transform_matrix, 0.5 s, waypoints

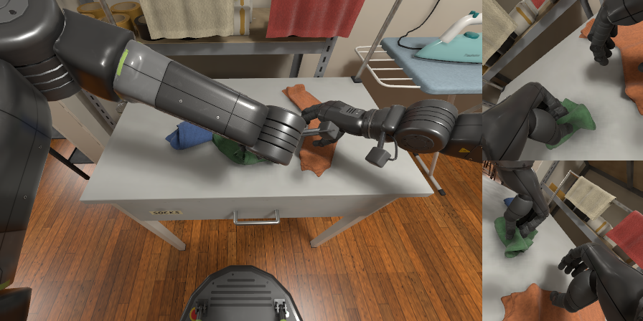R 497 -184 879, 28 28 -92, 65 65 39, 40, tips 15 19 125, 21 74 125, 4 75 125, -13 75 122, -27 77 109. L 461 -49 859, 7 2 -100, -99 -15 -8, 5, tips 15 -31 125, 21 -52 126, 2 -50 126, -12 -48 122, -27 -49 109. Base. Head 0 46. Camera 154 -2 1253, 57 0 -82, 0 -100 0
right matrix: -0.709 0.648 0.276 0.497 0.705 0.654 0.275 -0.184 -0.002 0.390 -0.921 0.879; gripper: 0.040; thumb: 0.015 0.019 0.125; index: 0.021 0.074 0.125; middle: 0.004 0.075 0.125; ring: -0.013 0.075 0.122; little: -0.027 0.077 0.109
left matrix: 0.147 -0.986 0.075 0.461 -0.989 -0.146 0.015 -0.049 -0.004 -0.076 -0.997 0.859; gripper: 0.005; thumb: 0.015 -0.031 0.125; index: 0.021 -0.052 0.126; middle: 0.002 -0.050 0.126; ring: -0.012 -0.048 0.122; little: -0.027 -0.049 0.109
base: 0.000 0.000 0.000
head: -0.001 0.797

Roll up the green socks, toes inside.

right thumb: 0.015 0.020 0.124; index: 0.021 0.075 0.125; ring: -0.012 0.075 0.121
left matrix: 0.184 -0.976 -0.117 0.461 -0.983 -0.183 -0.020 -0.050 -0.002 0.119 -0.993 0.869; gripper: 0.000; thumb: 0.020 -0.071 0.106; index: 0.019 -0.029 0.116; middle: 0.005 -0.039 0.120; ring: -0.013 -0.046 0.122
